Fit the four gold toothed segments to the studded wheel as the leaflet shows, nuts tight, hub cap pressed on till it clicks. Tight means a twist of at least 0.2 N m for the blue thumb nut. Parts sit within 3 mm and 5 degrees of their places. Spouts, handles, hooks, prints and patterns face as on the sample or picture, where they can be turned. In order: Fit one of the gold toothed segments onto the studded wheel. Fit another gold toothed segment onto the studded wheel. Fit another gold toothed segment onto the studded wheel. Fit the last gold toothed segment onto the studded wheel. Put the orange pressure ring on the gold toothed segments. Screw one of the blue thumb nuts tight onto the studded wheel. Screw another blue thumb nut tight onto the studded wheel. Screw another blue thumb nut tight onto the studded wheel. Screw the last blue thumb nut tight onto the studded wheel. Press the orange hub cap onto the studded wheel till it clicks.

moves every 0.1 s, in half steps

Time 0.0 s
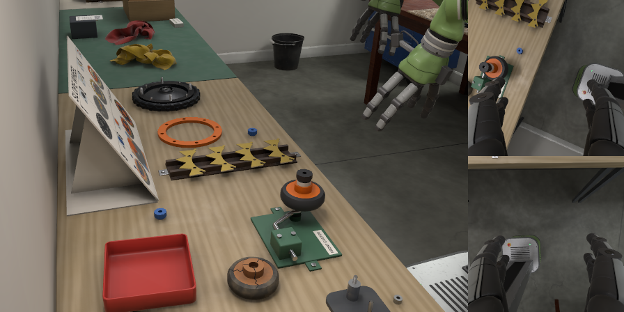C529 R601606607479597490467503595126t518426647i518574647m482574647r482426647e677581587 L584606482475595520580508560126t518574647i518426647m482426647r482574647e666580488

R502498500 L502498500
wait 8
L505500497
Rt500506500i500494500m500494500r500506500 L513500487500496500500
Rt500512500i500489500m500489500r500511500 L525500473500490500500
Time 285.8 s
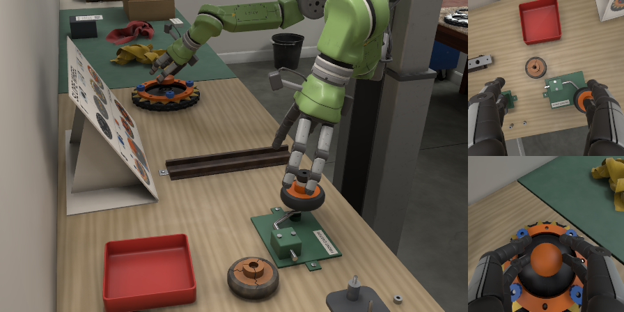C529 R446637627438573530544500590044t518470646i518530646m482533647r482468647e558580629 L526606430469595491497508600126t518574647i518426647m482426647r482574647e567581500

R500528500r500529491
R500522502
R502516502m500469491r500530491
R502512502m500469490
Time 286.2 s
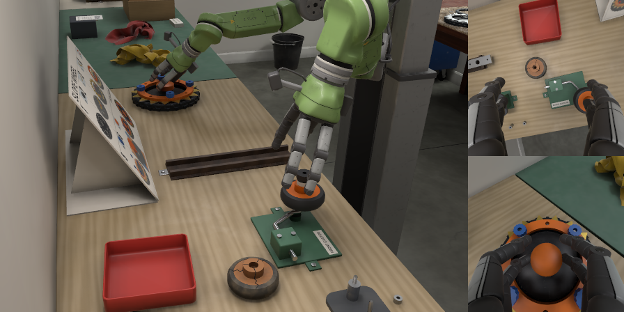C529 R445643627438573530544500590044t518470646i518530646m482533647r482468647e557581629 L525606430469595491497508600126t518574647i518426647m482426647r482574647e567581500

R502510502m500468490
Rr500531490
hold
Rm500467489r500532490
hold
Rm500466489
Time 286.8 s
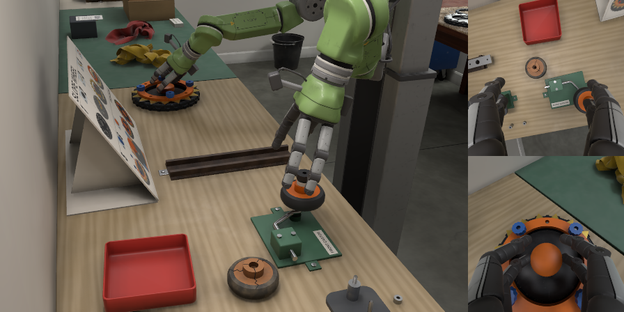C529 R445644627438573530544500590044t518470646i518530646m482533647r482468647e556581628 L525606430469595491497508600126t518574647i518426647m482426647r482574647e567581500

R500506502r500533489
R497512504
R497518504m500465488r500533489
R495522505r500533489
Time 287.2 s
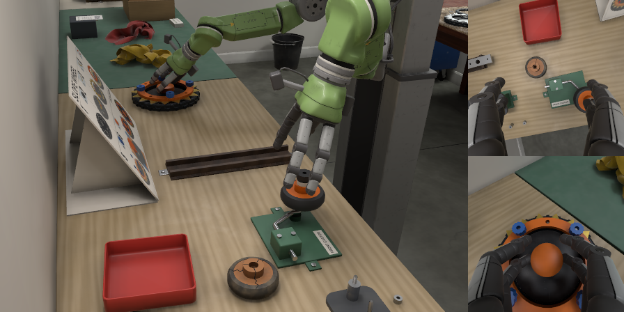C529 R445645627438573530544500590044t518470646i518530646m482533647r482469646e556582628 L526606430469595491497508600126t518574647i518426647m482426647r482574647e567581500

R495528507m500464488r500533489
R493530507m500463488
R493530507m500462488r500533490
hold
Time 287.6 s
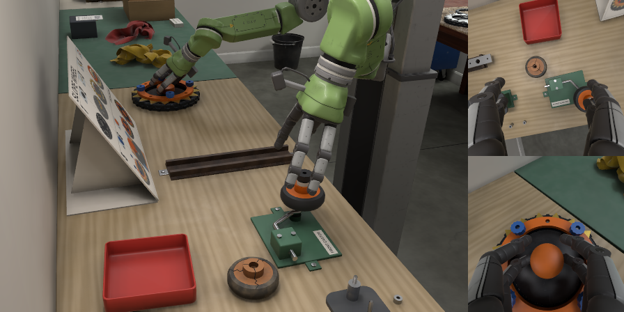C529 R445646627438573530544500590044t518470646i518530646m482534646r482469646e555582628 L526606430469595491497508600126t518574647i518426647m482426647r482574647e567581501

R497518506m500461488r500534490
R499510504
R501502504
R502494502
